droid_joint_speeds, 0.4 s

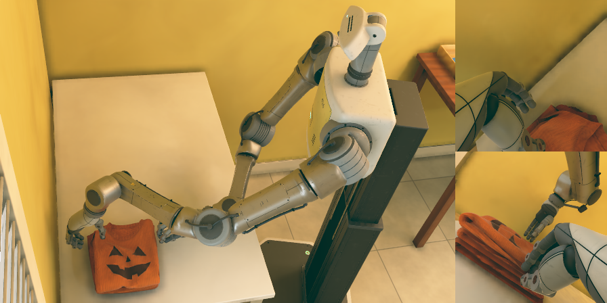R joints 30 0 -83 68 -52 -63 103, 542 201 837, 59 17 -79, 76 21 62, 4, tips 17 40 134, 25 60 136, 6 61 135, -11 61 132. L joints 49 26 -43 60 36 -73 42, 767 251 876, -30 0 -95, -94 -16 29, 52, tips 13 -17 134, 25 -85 135, 7 -85 135, -11 -86 131. Torso joints 842. Base. Camera 473 1230 2365, -6 -69 -72, -99 -5 12

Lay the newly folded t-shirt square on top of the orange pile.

[0.00, 0.00, 0.00, 0.00, 0.00, 0.00, 0.00, 0.95, 0.000, 0.000, 0.000, 0.000, 0.000, 0.000, 0.000, 0.000, 0.000, 0.000, 0.000, 0.000, -0.03, 0.26, 0.22, 0.48, 0.22, -0.50, 0.04, 0.40, 0.000, 0.004, 0.000, 0.000, -0.004, 0.000, 0.000, -0.004, 0.000, 0.000, -0.004, 0.000, 0.000, 0.000, 0.000, 0.000]
